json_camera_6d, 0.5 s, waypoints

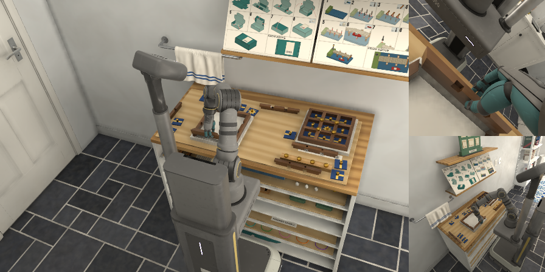R 37 -10 1852, 19 56 81, -40 79 -46, 13, tips 12 25 105, 18 50 105, 3 51 105. Base. Camera 1341, -11 -72 -68
{"arm": {"position": [0.037, -0.010, 1.852], "rotation": [0.896, 0.237, -0.375, -0.401, 0.793, -0.459], "gripper": 0.013, "thumb": [0.012, 0.025, 0.105], "index": [0.018, 0.050, 0.105], "middle": [0.003, 0.051, 0.105]}, "base": [0.000, 0.000, 0.000]}

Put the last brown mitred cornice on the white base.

{"arm": {"position": [0.041, 0.001, 1.869], "rotation": [0.894, 0.244, -0.377, -0.405, 0.799, -0.445], "gripper": 0.000, "thumb": [0.013, 0.029, 0.104], "index": [0.018, 0.047, 0.105], "middle": [0.003, 0.050, 0.105]}, "base": [0.000, 0.000, 0.000]}
